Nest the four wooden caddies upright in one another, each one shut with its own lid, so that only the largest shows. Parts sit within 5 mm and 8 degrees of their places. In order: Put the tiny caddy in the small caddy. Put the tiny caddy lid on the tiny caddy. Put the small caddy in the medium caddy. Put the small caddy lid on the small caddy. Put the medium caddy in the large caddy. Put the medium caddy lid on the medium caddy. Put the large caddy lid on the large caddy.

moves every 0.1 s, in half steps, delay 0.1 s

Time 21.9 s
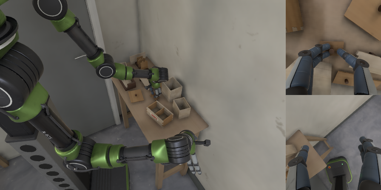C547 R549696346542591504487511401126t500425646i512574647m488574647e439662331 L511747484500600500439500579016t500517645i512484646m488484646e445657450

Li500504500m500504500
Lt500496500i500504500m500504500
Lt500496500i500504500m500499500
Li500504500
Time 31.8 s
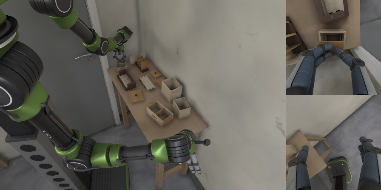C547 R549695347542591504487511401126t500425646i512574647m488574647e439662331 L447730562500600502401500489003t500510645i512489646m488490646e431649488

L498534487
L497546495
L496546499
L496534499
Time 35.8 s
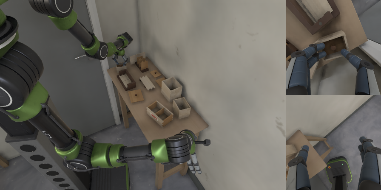C547 R549695347542591504487511401126t500425646i512574647m488574647e439662331 L447737560500600500403500525038t500528645i512470646m488474645e430652482

L499378496500510500500t500518501m500480502
L505372489500516500500t500519502i500491502m500479503
L524388470500520500500m500478502
L548408448500524500500t500521502i500490502m500477502
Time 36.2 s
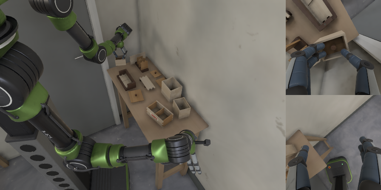C547 R549695347542591504487511401126t500425646i512574647m488574647e439662331 L448716560500600500405500530039t500528645i512470646m488474646e428655477

L569438427500526500500t500521501m500476501
L581460414500528500500t500522501m500475501
L588480408498530499500t500523501m500473501
L591492405498532499500i500489501m500472501
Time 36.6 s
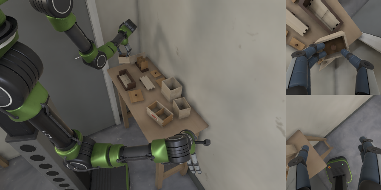C547 R549695347542591504487511401126t500425646i512574647m488574647e439662331 L459706549500600501410499544039t500528645i512470647m488475646e428658469

L590496407498534499500t500524501m500471501
L590498407500534500500t500525501m500470501
L590498407500534500500t500526501m500469501
L591498405498536499500t500527500i500488501m500468500
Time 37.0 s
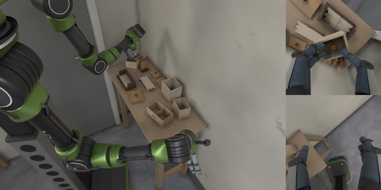C547 R549695347542591504487511401126t500425646i512574647m488574647e439662331 L474706533499600501421499561039t500528645i512470647m488475646e429660461

L590498407499536497500m500466500
L590498407499536497500t500528500m500465500
L590498407499536497500t500529500m500464500
L592498407498538499500t500530500m500463500
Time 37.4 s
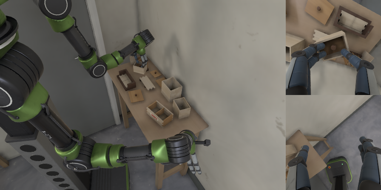C547 R549696347542591504487511401126t500425646i512574647m488574647e439662331 L490706517500600501435499576039t500528645i512470647m488475646e430660456

L592498407500538500500m500462499
L592498407500538500500t500531500i500487501m500461499
L590498407500538500500t500532499m500459498
L590498407499538497500t500533499m500458498
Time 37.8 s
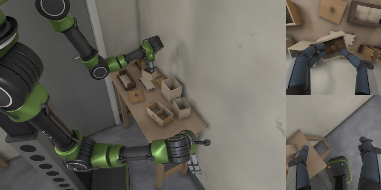C547 R549695347542591504487511401126t500425646i512574647m488574647e439662331 L505706502499600501453499588039t500528645i512470647m488475646e434660452

L590498407499538497500m500457498
L590498407499536497500t500534499m500456498
L592498407498534499500i500486500m500455497
L590498407498534499500m500454497
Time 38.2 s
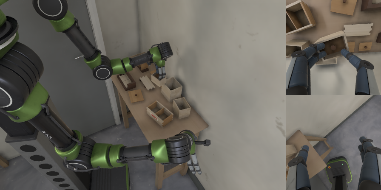C547 R549695346542591504487511401126t500425646i512574647m488574647e439662331 L521706486500600501473499596039t500528645i512470647m488475646e441658449

L590498407498534499500m500453496
L590498407501532498500i500486501m500452496
L589498409501532498500t500535499m500451496
L589498409501530498500
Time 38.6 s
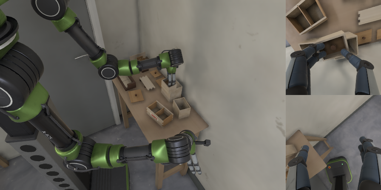C547 R549696346542591504487511401126t500425646i512574647m488574647e439662331 L534706473500600500490500599039t500528645i512470646m488474646e450655446

L589498409498528499500
L589502409498526499500i500485501
L580508420499522497500t500536499
L565516434501518498500
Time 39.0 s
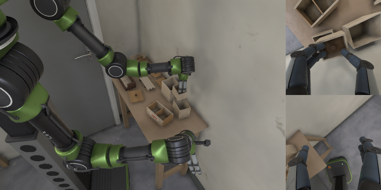C547 R549696346542591504487511401126t500425646i512574647m488574647e439662331 L552706455500600500508500600039t500528645i512470646m488474646e462648441

L541522456501512498500
L523524474i500485502
L508518488498504499500
Lt500537499
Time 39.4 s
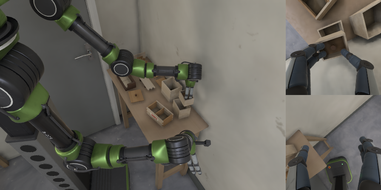C547 R549696346542591505487511401126t500425646i512574647m488574647e439662331 L559710448500600501515499599039t500528645i512470646m488474646e470642437

L498500499
Li500484501
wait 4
L497498503
hold
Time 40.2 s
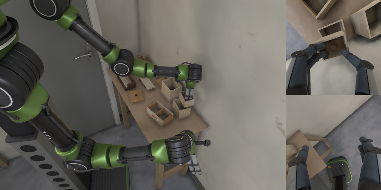C547 R549696346542591505487511401126t500425646i512574647m488574647e439662331 L559711448500600500516500599039t500528645i512470647m488474646e471642437

Li500483501
hold
hold
L479504500499498502500
L464512501499496504500
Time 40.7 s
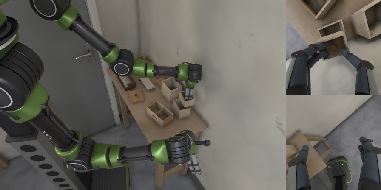C547 R549696346542591505487511401126t500425646i512574647m488574647e439662331 L559711448500600500516500599039t500528645i512470647m488474646e471642437

L461518503499494504500
L472524502
L485534502i500483501
L494546500
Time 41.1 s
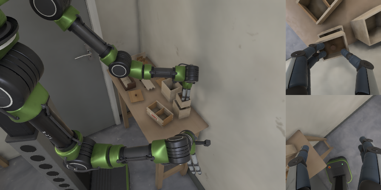C547 R549696346542591505487511401126t500425646i512574647m488574647e439662331 L555713448498600500513501599039t500528645i512469647m488475646e467645437

L498554499
L498558499
L497558501
L497558501
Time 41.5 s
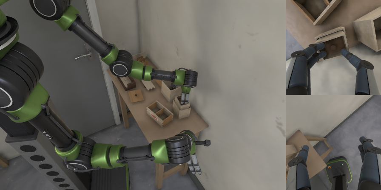C547 R549696346542591505487511401126t500425646i512574647m488574647e439662331 L554723448498600500513501599039t500528645i512469647m488474646e470643437

L497546501
L496534501
L496520499
L496514499
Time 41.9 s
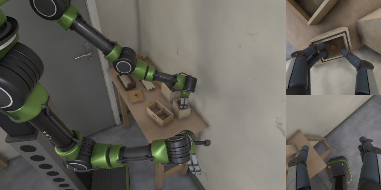C547 R549696346542591505487511401126t500425646i512574647m488574647e439662331 L554731448498600500513501599039t500528645i512469647m488474646e474639437

hold
hold
Li500482501
hold
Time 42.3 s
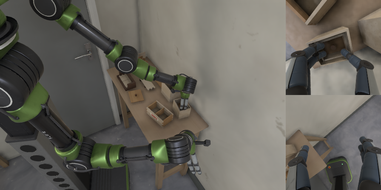C547 R549695346542591505487511401126t500425646i512574647m488574647e439662331 L554733448498600499513501599039t500528645i512469647m488475646e476637437

hold
Lt500505502i500504501m500491503
Lt500498501i500509500m500500501
Lt500496501i500510500m500502501
Lt500494500i500507499m500505500
Lt500496499m500502500
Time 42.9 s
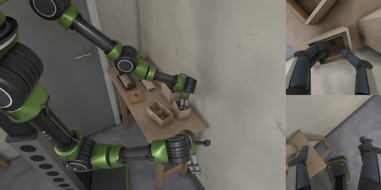C547 R549696346542591505487511401126t500425646i512574647m488574647e439662331 L554733448498600499513501599034t500527646i512475647m488475647e476637437

L496498501500500500500t500492498i500505499m500506499
L496492501t500489497i500508498m500508498
L496480501t500491497
L497466501t500503501i500499501m500499501
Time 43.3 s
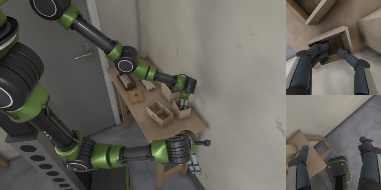C547 R549696346542591505487511401126t500425646i512574647m488574647e439662331 L554733448498600499513501599019t500518644i512481646m488481646e476638437

L497452501
L496450501
L496456501i500498500
L496470501m500499500
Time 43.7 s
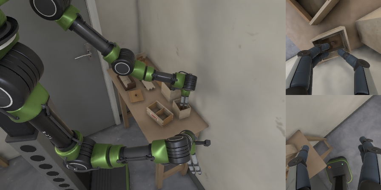C547 R549696346542591505487511401126t500425646i512574647m488574647e439662331 L554727448498600499513501599022t500520645i512481647m488481647e471642437

hold
hold
hold
hold
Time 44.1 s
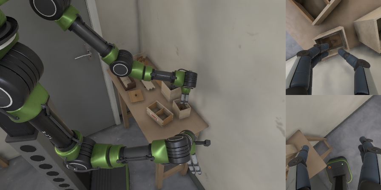C547 R549696346542591505487511401126t500425646i512574647m488574647e439662331 L554723448498600499513501599023t500521645i512480646m488480647e469643437

L489484507i500501500m500501500
L476470518501498498500
L451466537500496492500
L428470557502494482500
L405482581506490466500
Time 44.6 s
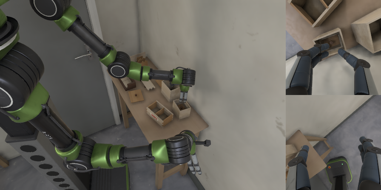C547 R550696346542591505487511401126t500425646i512574647m488574647e439662331 L551720451500600499512501599022t500521645i512481646m488481647e464647439

L394490599511488453500
L391496613515484446500
L395498622517482447500
L405498630517480459500
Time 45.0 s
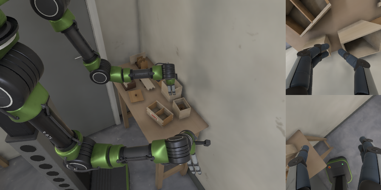C547 R549695346542591505487511401126t500425646i512574647m488574647e439662331 L536718466522597504505494600022t500521645i512481646m488481647e436660443

L415500637516480476500
L430500644514480490500t500499500
L439500647508478500500
L452498653500478515500
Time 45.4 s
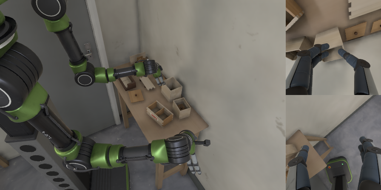C547 R549695346542591505487511401126t500425646i512574647m488574647e439662331 L522718488538591516492486599022t500521645i512481646m488481647e418663443

L463498658491480529500
L476498662481482540500
L487498663473484546500
L495504658472486544500
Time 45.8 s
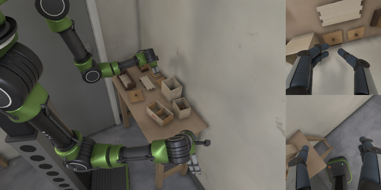C547 R549695346542591505487511401126t500425646i512574647m488574647e439662331 L516718514524596516483488598021t500520645i512481646m488481647e428662450

L501510645474488536500
L501522616482490524500
L500530586
L499532550496496505500
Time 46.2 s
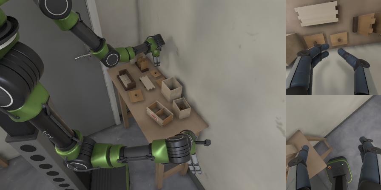C547 R550696347542591504487511401126t500425646i512574647m488574647e439662331 L515720539502600502477499597021t500520645i512481646m488481647e449651470

L499528525
L498518508
hold
hold
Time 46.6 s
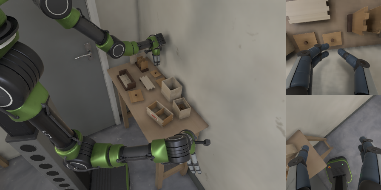C547 R549695347542591504487511401126t500425646i512574647m488574647e439662331 L515726545499600500475500597021t500520645i512481646m488481647e455645477

hold
L499498497
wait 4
L499496496
hold
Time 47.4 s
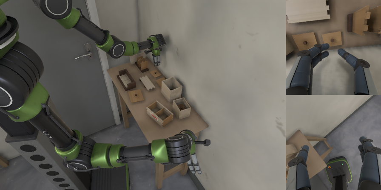C547 R549695347542591504487511401126t500425646i512574647m488574647e439662331 L516726545500600500475500597021t500520645i512481646m488481647e455645477

L499498497
hold
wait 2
R499504497 L499502497
R499516497e504516499 L499514497e504516501
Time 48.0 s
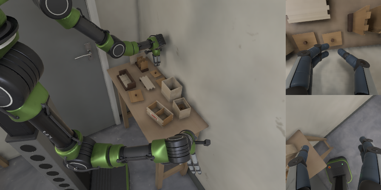C547 R549695347542591504487511401126t500425646i512574647m488574647e439662331 L516726545500600500475500597021t500520645i512481646m488481647e455645477

R499534497e504536499 L499532497e504534501
R498552499e502552501 L497550497e504548501
R498560499e502554501 L498560499e505550504
R498562499e502554501 L498560499e505550504
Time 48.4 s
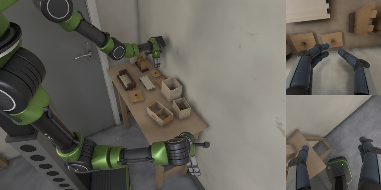C547 R549700347542591504487511401126t500425646i512574647m488574647e439667331 L516731545500600500475500597021t500520645i512481646m488481647e455649477

R498554499e502554501 L498552499e504552501
R499536497e504546499 L498534499e499548497
hold
hold
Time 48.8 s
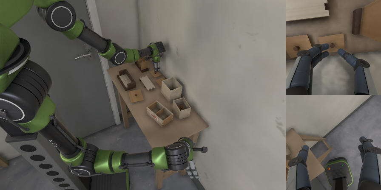C547 R549710347542591504487511401126t500425646i512574647m488574647e439676331 L516740545500600500475500597021t500520645i512481646m488481647e455658477

hold
hold
L495510496
L494520494
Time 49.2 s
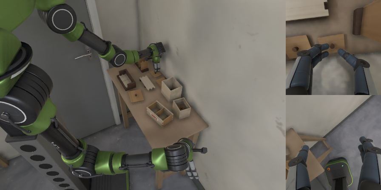C547 R549710347542591504487511401126t500425646i512574647m488574647e439677331 L516741545500600500475500597021t500520645i512481646m488481647e455660477

L494528494
L497528497
L498522499
L498514499
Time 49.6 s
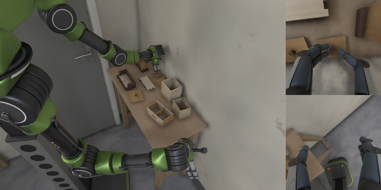C547 R550710347542591504487511401126t500425646i512574647m488574647e439677331 L515746545500600500475500597021t500520645i512481646m488481647e456659477

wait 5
L497500497
Lm500499500
Lt500501500
hold
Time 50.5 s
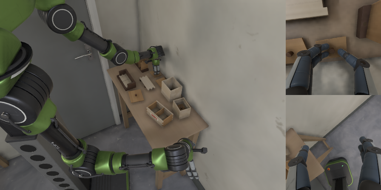C547 R550710347542591504487511401126t500425646i512574647m488574647e439677331 L515747545500600500475500597021t500520645i512481646m488481646e457658478

hold
Lt500496500i500505500m500504500
L496500499
Lm500505500
Lt500496500i500505500m500505500
Lt500496500i500505500m500505500
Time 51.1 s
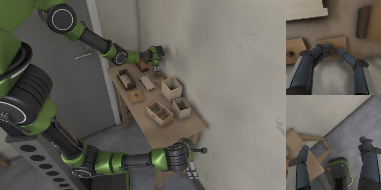C547 R549710347542591504487511401126t500425646i512574647m488574647e439677331 L515747545500600500475500597016t500517645i512485646m488484646e457658478

Lt500496500m500505500
Lt500496500i500505500m500499500
Lt500496500i500505500m500499500
Lt500501500i500505500
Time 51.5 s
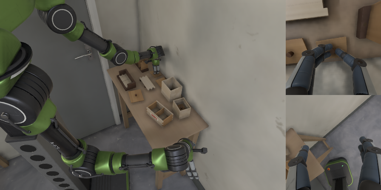C547 R549710346542591504487511401126t500425646i512574647m488574647e439677331 L515747545500600500475500597007t500513645i512490647m488488647e457658478

Lt500499499i500501499m500502499
Lt500496498i500502498m500506498
Lt500494498i500503498
L498492499
L499476497i500503499
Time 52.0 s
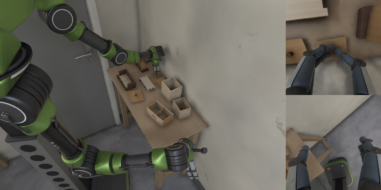C547 R550710347542591504487511401126t500425646i512574647m488574647e439677331 L515747545500600500475500597003t500511645i512493646m488488646e457658478

L498444499
L499404497501500498500
L499374496506502495500
L500360487512504489500
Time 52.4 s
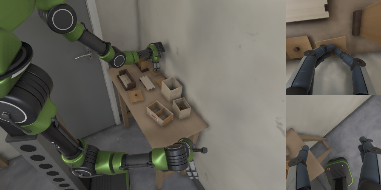C547 R550710347542591504487511401126t500425646i512574647m488574647e439677331 L515738545500600500475500597002t500511645i512494645m488488646e454661476

L509368465519504481500
L521386433524504472500
L535416402527506467500
L546444378527506462500
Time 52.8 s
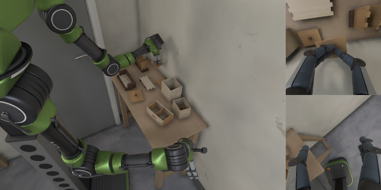C547 R549710347542591504487511401126t500425646i512574647m488574647e439677331 L518717539512599511477492597002t500511645i512494645m488488646e446668467

L553470366522508463500
L556486360515508467500
L559494359506510475500i500501500m500506498
L560498362499510483500
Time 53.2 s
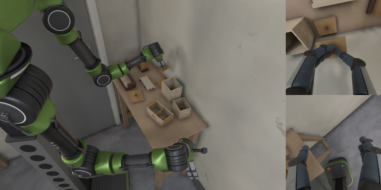C547 R549710346542591504487511401126t500425646i512574647m488574647e439677331 L527711517532592522479485597002t500511645i512494645m488488646e435674454

L560498362493510489500
L560500362489510495500
L560498364487510502500
L561498364483510514500
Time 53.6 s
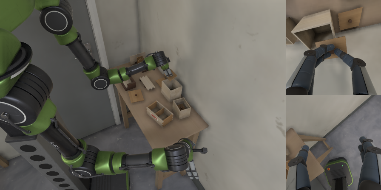C547 R550710346542591504487511401126t500425646i512574647m488574647e439677331 L537711494538591517483489598002t500511645i512494646m488488646e435675448

L563498365481508528500
L564498363482508538500
L566500363484506545500
L563506365486506546500
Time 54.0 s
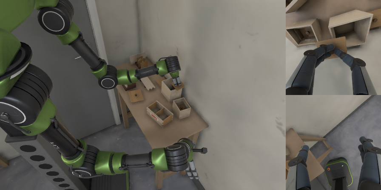C547 R550710346542591504487511401126t500425646i512574647m488574647e439677331 L547712471524597507489496599002t500511645i512494646m488488646e448671445

L557516379490506539500
L543530402493504529500
R496498501 L527538433497504518500
L512540462497502510500
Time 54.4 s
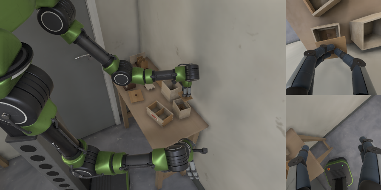C547 R550711346542591504487511401126t500425646i512574647m488574647e439677331 L556716452503600501492499600002t500511645i512494646m488488646e468659439

L503532484
hold
hold
hold
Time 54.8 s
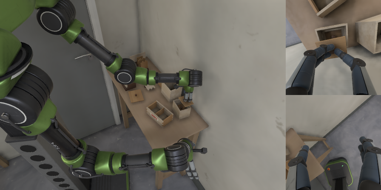C547 R549710346542591505487511401126t500425646i512574647m488574647e439677331 L557720448500600500493500600002t500511645i512494646m488488646e473655437

hold
L498498499
hold
L499498502
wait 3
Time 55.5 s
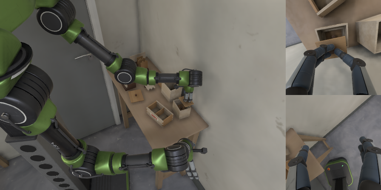C547 R549711346542591505487511401126t500425646i512574647m488574647e439677331 L558721448500600500493500600002t500511645i512494646m488488646e473655437

hold
L479504500498506499500
L463512499498512499500
L459520498497512501500
L471524499498508499500
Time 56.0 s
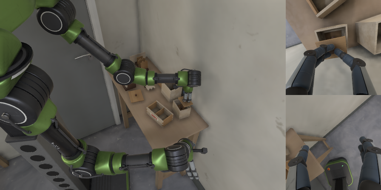C547 R550711346542591505487511401126t500425646i512574647m488574647e439677331 L556721448500600500496500600002t500511645i512494646m488488646e470658437

L485534500498504499500
L494548500500504500500
L499546502t500495498i500500501m500507497
L499536502500504500500
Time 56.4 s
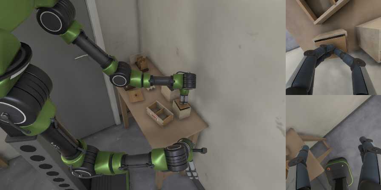C547 R549710346542591505487511401126t500425646i512574647m488574647e439677331 L552727448500600499499501600002t500511645i512494646m488488646e466660438

L499522502
L497514501
hold
hold
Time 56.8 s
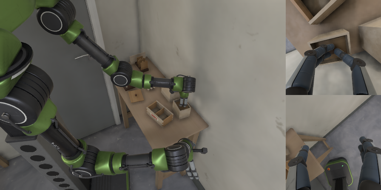C547 R550711346542591505487511401126t500425646i512574647m488574647e439677331 L553732448500600499501501600002t500511645i512494647m488488646e467660438

L498500499i500501499
hold
hold
hold
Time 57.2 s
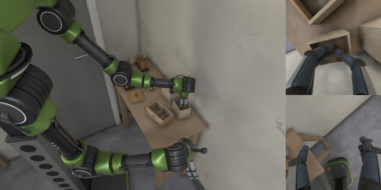C547 R549711346542591505487511401126t500425646i512574647m488574647e439677331 L553733448500600499501501600002t500511645i512494646m488488646e467660438

Lt500498499m500503499
L496498499t500501500m500501500
L499496497t500502500i500498500m500498500
L499494497t500503500i500497500m500497500
